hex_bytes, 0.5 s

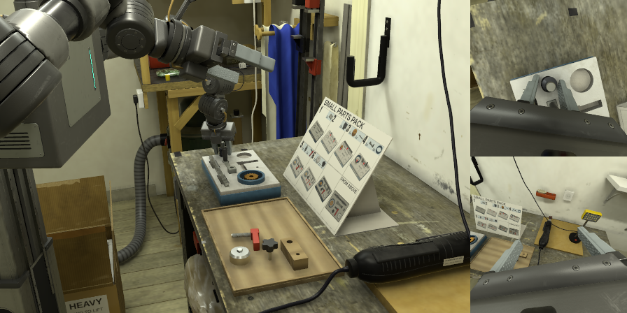R 14 188 843, 84 43 33, 48 -34 -81, 110. L -71 653 1658, 10 92 39, 97 0 -24, 37. Camera 722, -2 38 93, 100 4 0

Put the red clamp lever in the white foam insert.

8017FF8018008008000008A48066667F680081BA9E
